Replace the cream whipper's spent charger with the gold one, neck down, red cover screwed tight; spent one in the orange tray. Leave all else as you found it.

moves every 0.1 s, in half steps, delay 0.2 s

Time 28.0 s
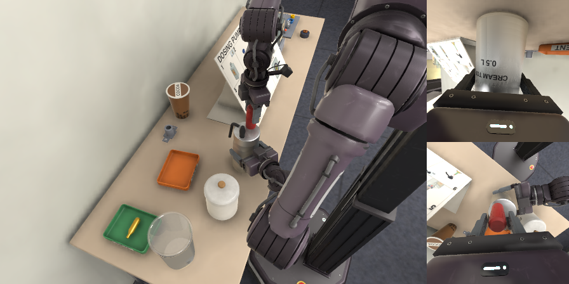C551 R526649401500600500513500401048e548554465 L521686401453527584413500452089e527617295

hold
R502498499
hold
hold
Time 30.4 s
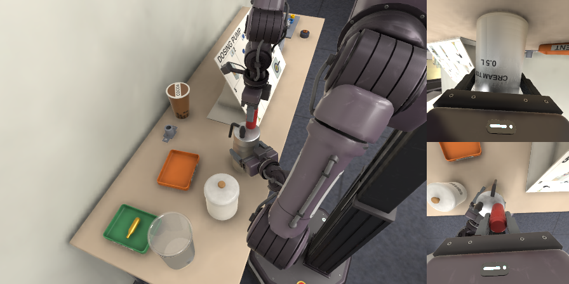C551 R526649401500600500524500597033e546530453 L521686401453526584413500452089e527617295

R504494500500392500500
R504494500500392500500
R503494501500392500500e504484488
R503492501500392500500e502496499
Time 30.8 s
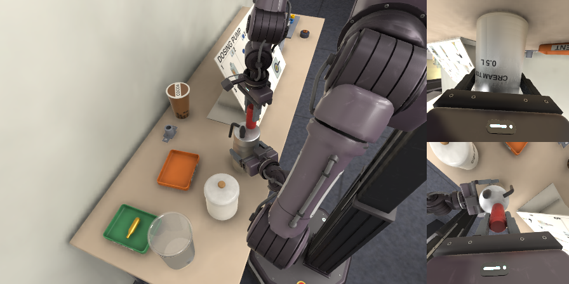C551 R526649401500600500436500577033e547522446 L521686401453527584413500452089e527617295

R503492501500392500500e503494501
R503492501500390500500e503496501
R504492500500390500500e503496501
R504492500500392500500e503496503
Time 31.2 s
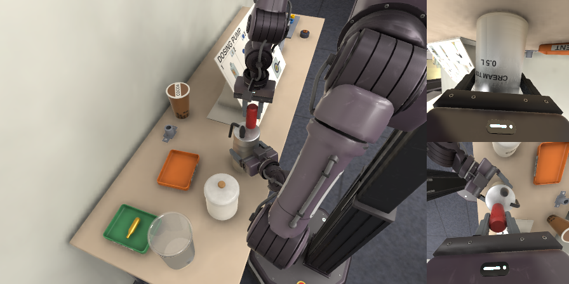C551 R526649401500600500400500505033e547522445 L521686401453527584413500451089e527617295

R503492501500392500500e505486492
R503492501500392500500e506474476
R503492501500400500500e507472469
R504492499500438500500
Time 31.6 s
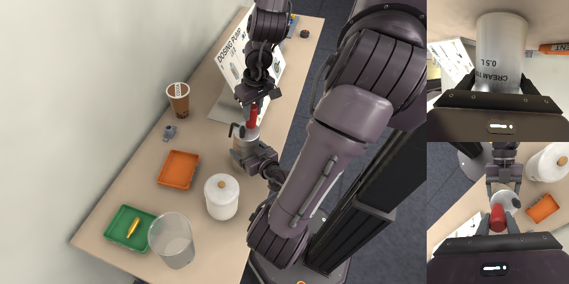C551 R526649401500600500429500429033e547519442 L521686401453527584413500451089e527617295

R504492499500478500500
R503492501
L503500501
R503492501498500501515
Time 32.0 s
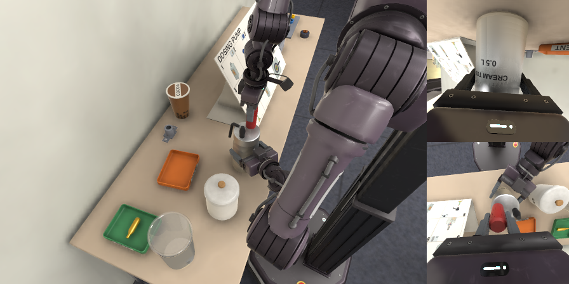C551 R526649401500600501461501408033e548517439 L521686401453526584413500451089e527617295

R503494501
R504498499
hold
hold
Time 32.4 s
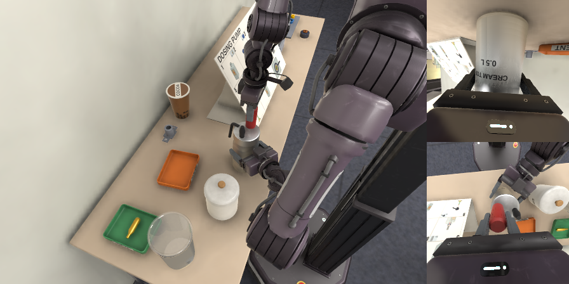C551 R526649401500600500462500408033e548517439 L521686401453527584413500451089e527617295

hold
R503500503
hold
hold
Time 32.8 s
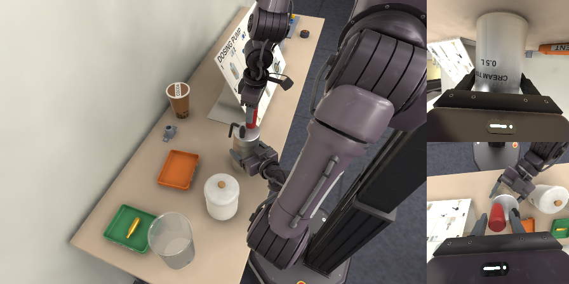C551 R526649401500600500461500408048e548517439 L521686401453527584413500451089e527617295

hold
R503498501500546500500
R502498499500592500500e492540550
R503500501500606500500
